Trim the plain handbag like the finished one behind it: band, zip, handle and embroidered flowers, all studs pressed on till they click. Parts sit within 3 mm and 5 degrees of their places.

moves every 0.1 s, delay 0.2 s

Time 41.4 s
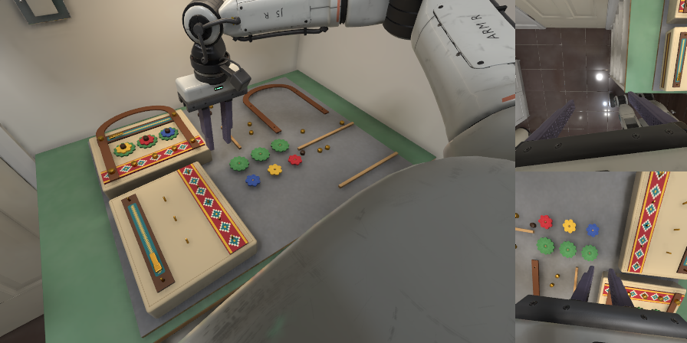C548 R480599367494600504417498445034e555521342 L392563240500600500575500566128e390502165 E459548

R524508547501500501500
R523508547502500501500
R523508546502501502500
R523508545
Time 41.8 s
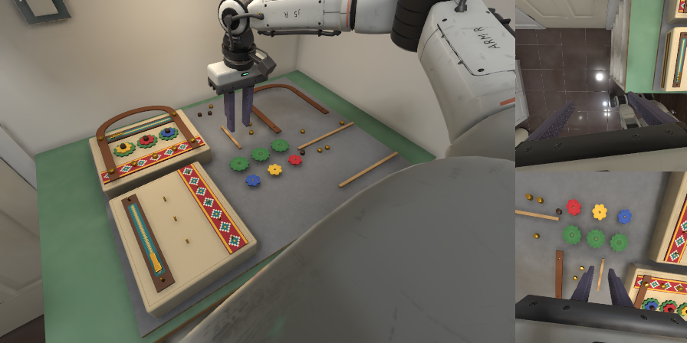C548 R490603388493600505416497446034e557525343 L392563240500600500575500566128e390502165 E459548

R523509544502500501500
R519509540502500501500
R515509531
R508510517
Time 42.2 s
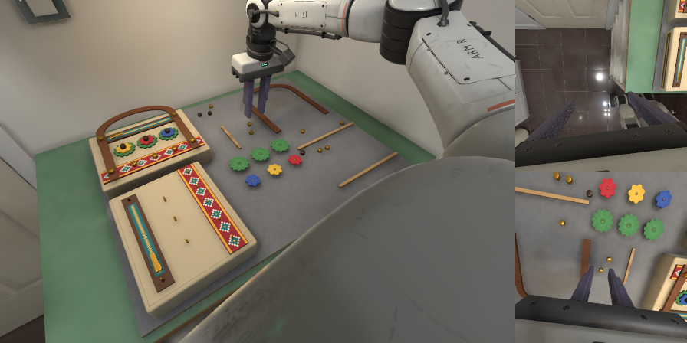C548 R501607407491599507416496446034e552531344 L392563240500600500575500566128e390502165 E459548

R503510507
R500506502
R499502501
hold
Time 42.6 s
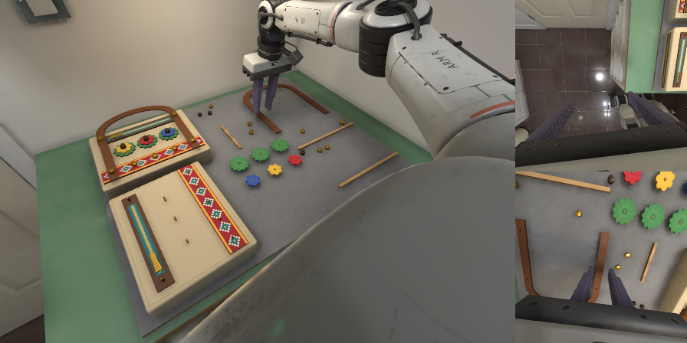C548 R504611414490599507416496446034e548534344 L392563240500600500575500566128e390502165 E459548

hold
hold
R501504501
R501508501
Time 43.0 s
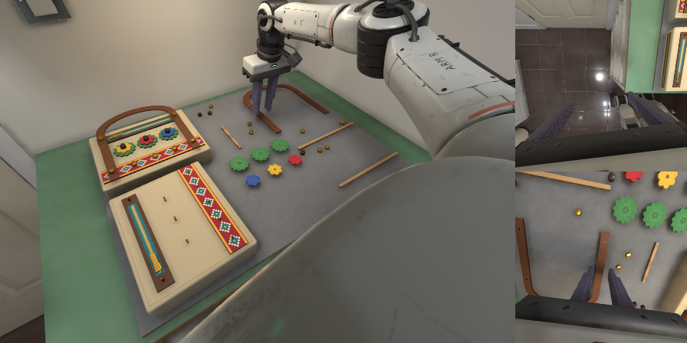C548 R504611414491599508416496446034e548534344 L392563240500600500575500566128e390502165 E459548

R500511501
R500511501
R500508501
R500505500
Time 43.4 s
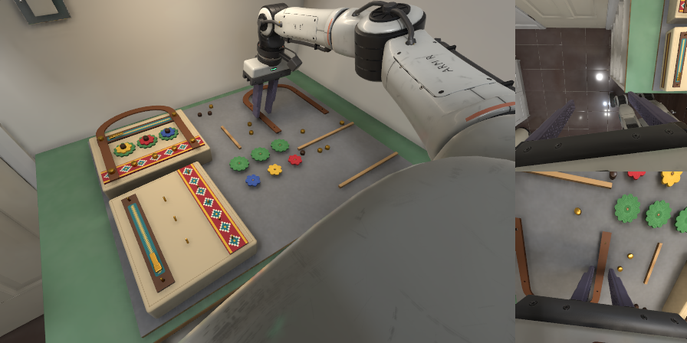C548 R504615414491599508416496446034e546536344 L392563240500600500575500566128e390502165 E459548

hold
R500501500
hold
R500500500500500500466
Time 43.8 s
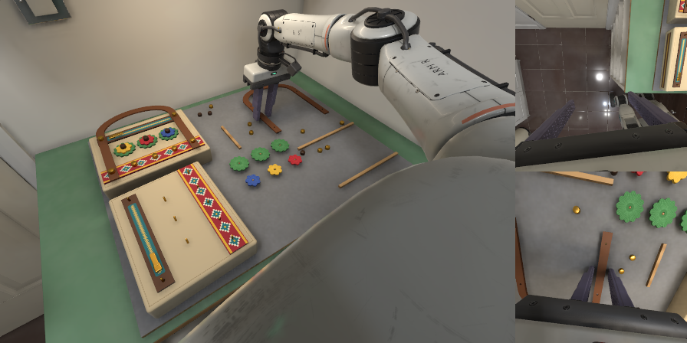C548 R504617414491599508416496446034e546537344 L392563240500600500575500566128e390502165 E459548

hold
hold
hold
hold
hold
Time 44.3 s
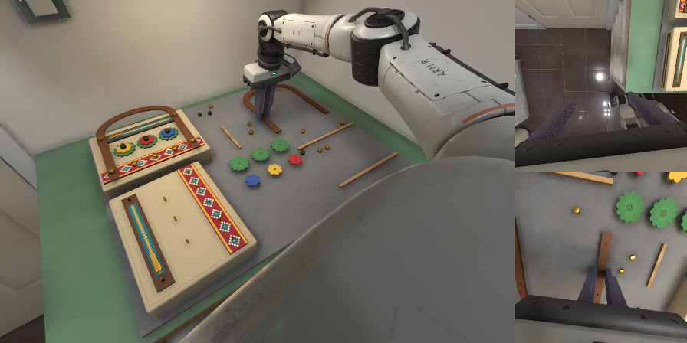C548 R504617414490599508416496446019e546537344 L392563240500600500575500566128e390502165 E459548

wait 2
R500492499
R499483496500499500500
R495479482500493500500e521480499
R492480466500487500500
R490482455500483500500
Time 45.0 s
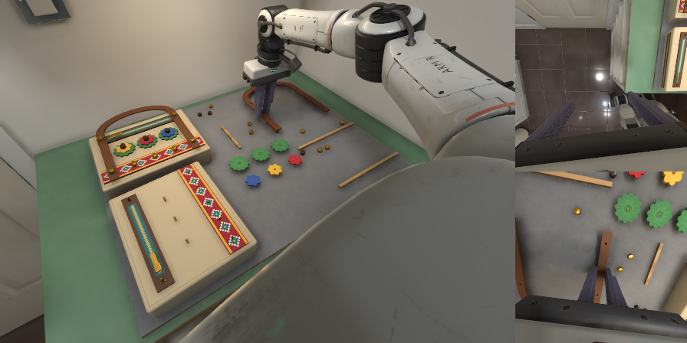C548 R504612413490599508417496445019e551532344 L392563240500600500575500566128e390502165 E459548

R489483451500481500500
R488483450500481500500
R487483449499481499500
R487484449499481499500
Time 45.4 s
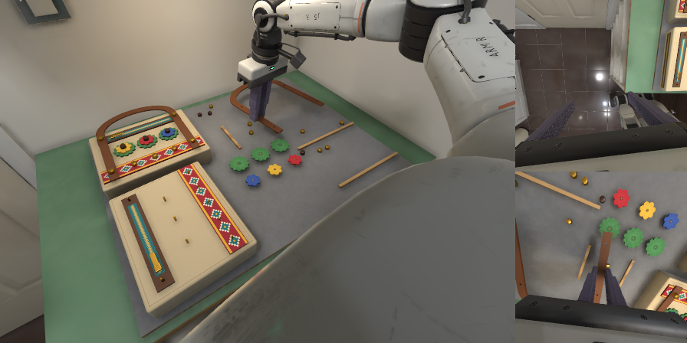C548 R499604393489599507434497425019e565526342 L392563240500600500575500566128e390502165 E459548

R487486449499480500500
R488490449499480500500
R487495448500480500500e503494498
R487497447500480500500
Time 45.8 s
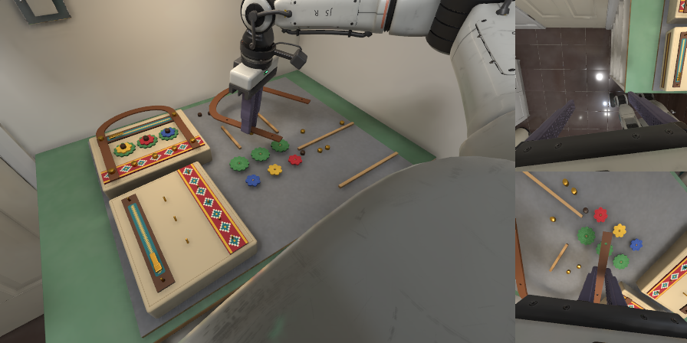C548 R493598371488599503458498409019e571524340 L392563240500600500575500566128e390502165 E459548

R487498447500480499500
R487499448500480500500
R487500448500479500500
R487500447499479500500
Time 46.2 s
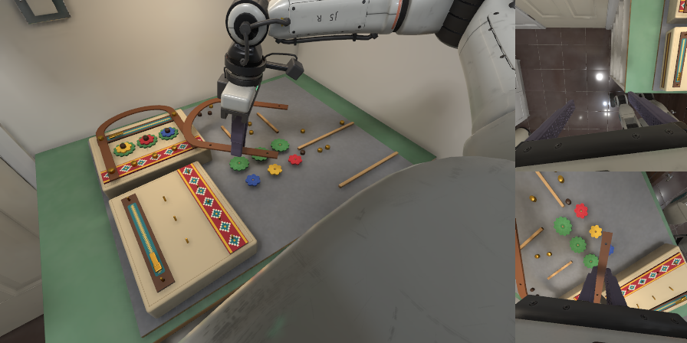C548 R487596348488599501487499401019e569521340 L392562240500600500575500566128e390501165 E459548

R487500447499480500500e480492503
R487500448500480500500
R488500448500480501500
R488500447500480501500
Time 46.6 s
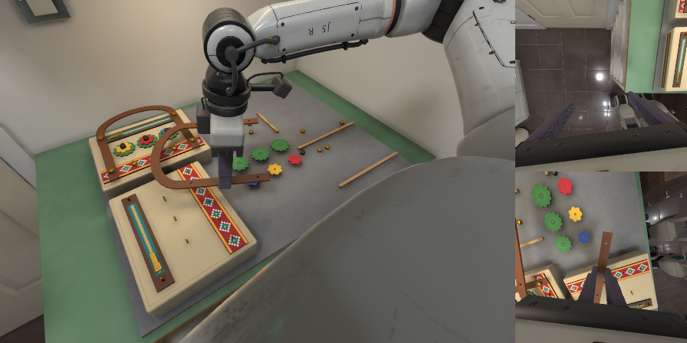C548 R482597325489599497519499402019e561519341 L392562240500600500575500566128e390501165 E459548

R488500448500481500500
R489503454500483500500
R490506463499486500500e469496498
R494507477499491501500
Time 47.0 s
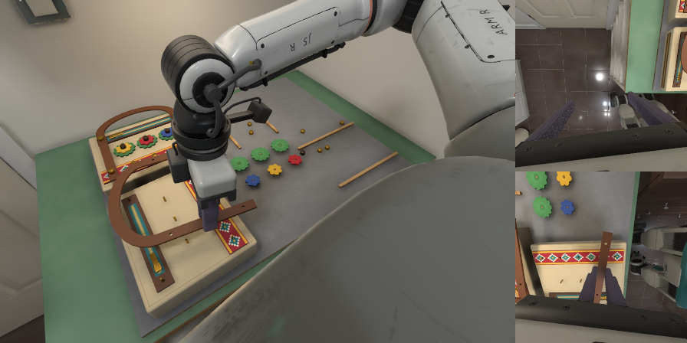C548 R476597302490599495547500412019e546517342 L392563240500600500575500566128e390502165 E459548

R498507491
R500505498
R500502501500500500500
R500501501
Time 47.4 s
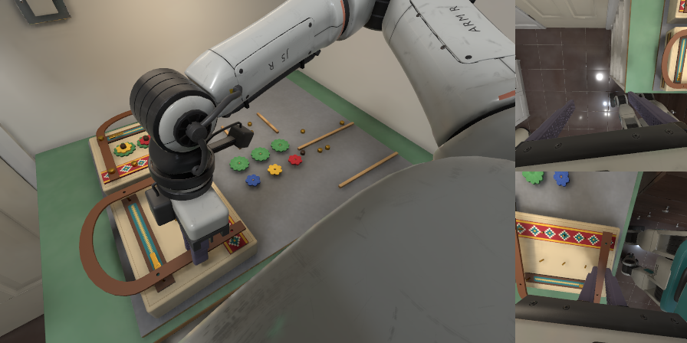C548 R474600294490599493556500417019e540517342 L392563240500600500575500566128e390502165 E459548

hold
hold
hold
hold
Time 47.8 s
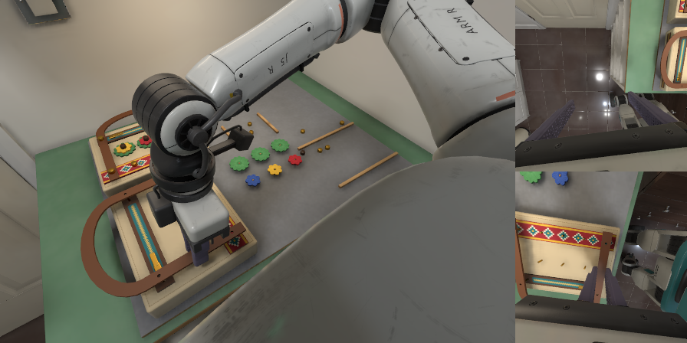C548 R474600294490599493556500417019e540517342 L392563240500600500575500566128e390502165 E459548

hold
R499500501499500501500
hold
R500502501
R500503500
R500505500
R500505500
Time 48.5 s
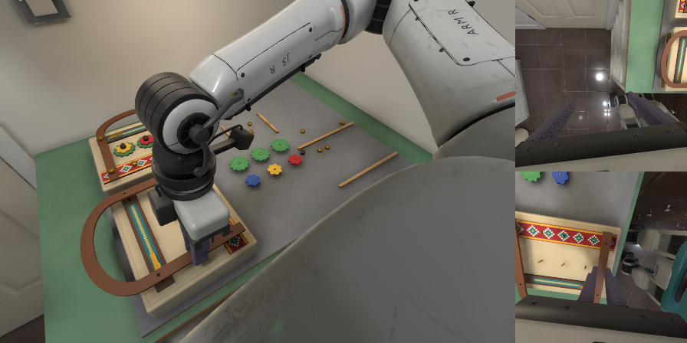C548 R474601294489599492556500417019e541518342 L392563240500600500575500566128e390502165 E459548

R500505500
R500505500
R500506500
R500505500
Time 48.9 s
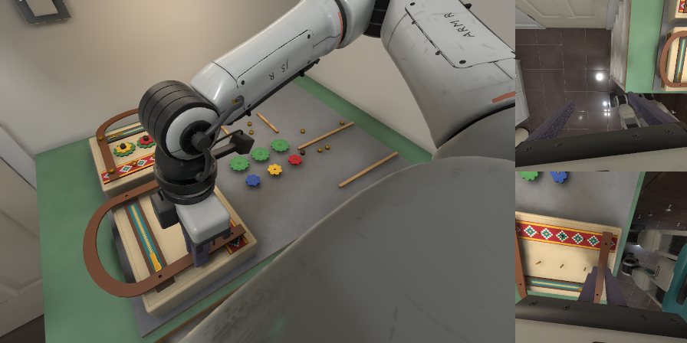C548 R474603294490599492556499417019e541519342 L392563240500600500575500566128e390502165 E459548

R500503500
R500502500
hold
R500500500499500500500
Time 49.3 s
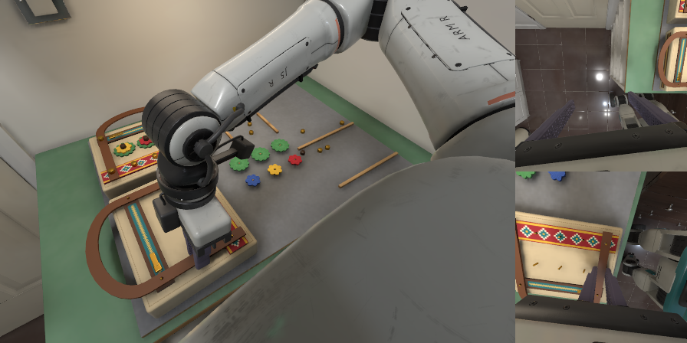C548 R474605295489599493556500417019e540520342 L392563240500600500575500566128e390502165 E459548

hold
hold
R500501500499500500510
R500501500499500500509
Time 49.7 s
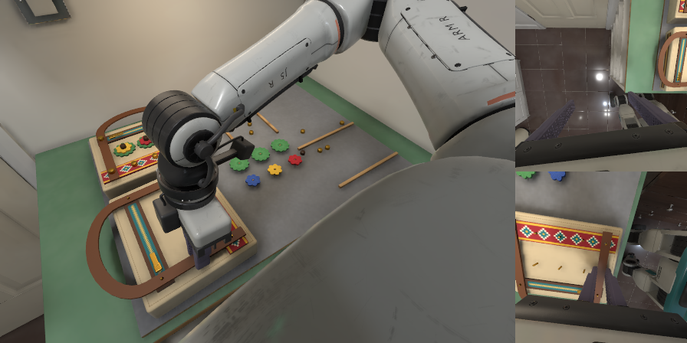C548 R474605295489599493556500417019e540520342 L392563240500600500575500566128e390502165 E459548

hold
hold
hold
hold
R500497499
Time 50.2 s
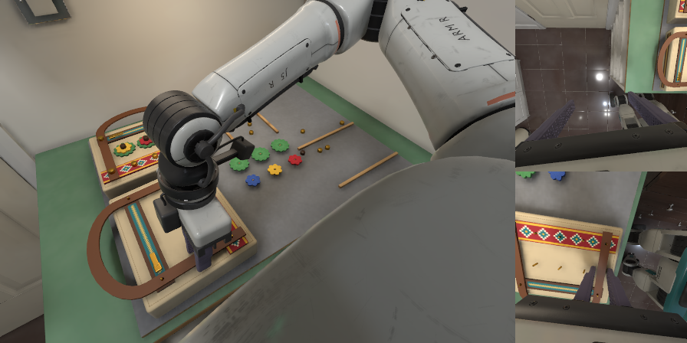C548 R474605295489599492556499417028e541520342 L392563240500600500575500566128e390502165 E459548

R500490499
R501485506500499499538
R504484522501497499500
R508487537502494499500
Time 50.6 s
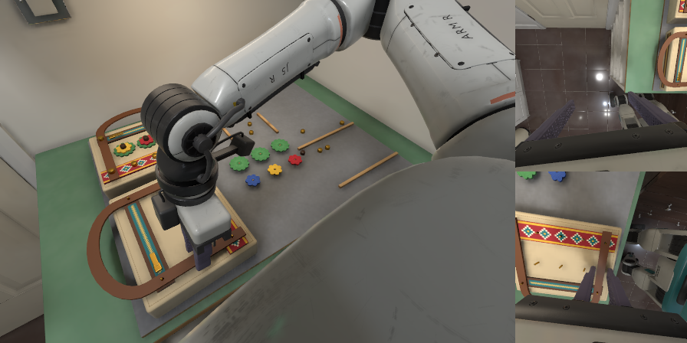C548 R474601295490599492557499418028e542518342 L392563240500600500575500566128e390502165 E459548

R510494544502493498500
R510499548502493498500
R510501549502493497500e521502500
R510501549502492497500e516501499
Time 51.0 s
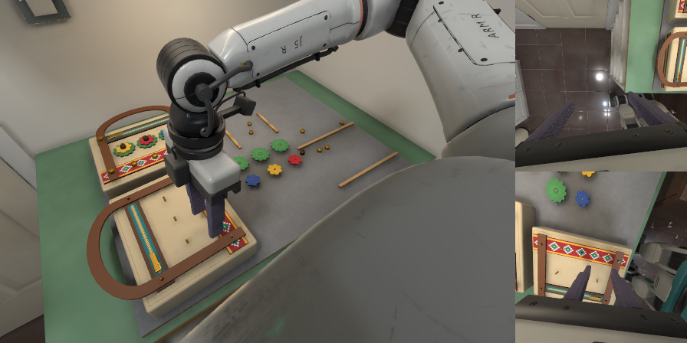C548 R478598314492599493564500423066e553520342 L392563240500600500575500566128e390502165 E459548

R510501548503492498500e513503499
R510503548503493498500e511506500
R510508548503493498500e507505500
R510513547503493498500
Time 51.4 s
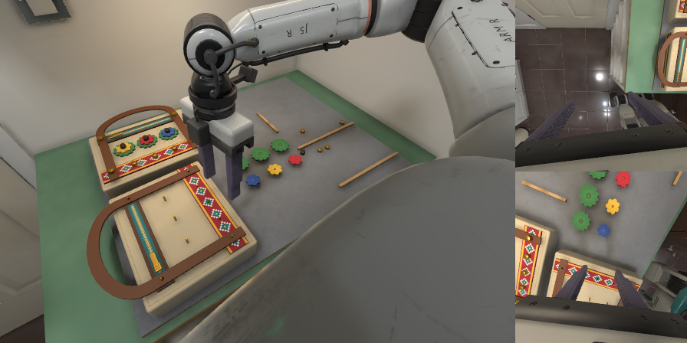C548 R483599335496600495572499431066e559521342 L392563240500600500575500566128e390502165 E459548

R509516546503493499500
R508517543502493499500
R507517536502494499500
R505515525502496499500
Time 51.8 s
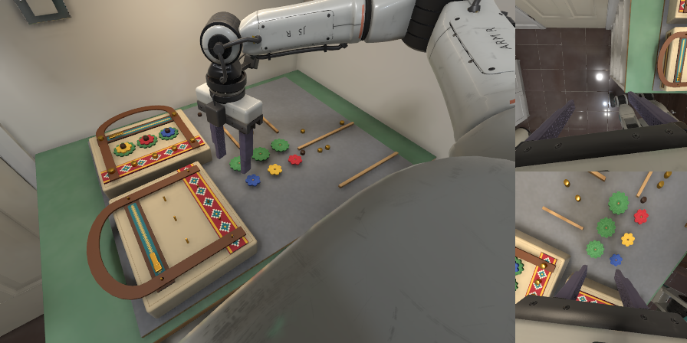C548 R487605355499600498579499439066e560525342 L392562240500600500575500566128e390502165 E459548

R503513513
R500509504
R499505500501500500500
R500502500
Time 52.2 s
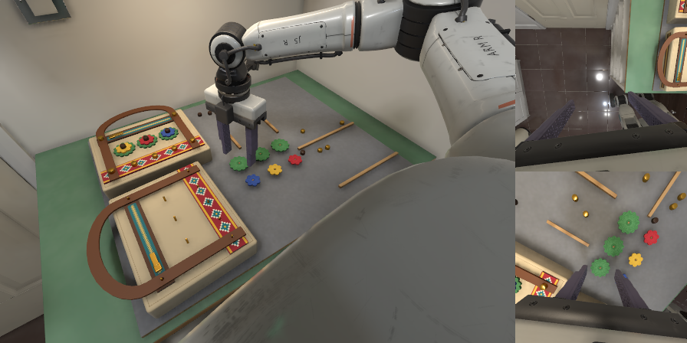C548 R489611362500600499581499442066e559527343 L392562240500600500575500566128e390502165 E459548

hold
R500500500
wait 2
R499504500
R499508501500499500500
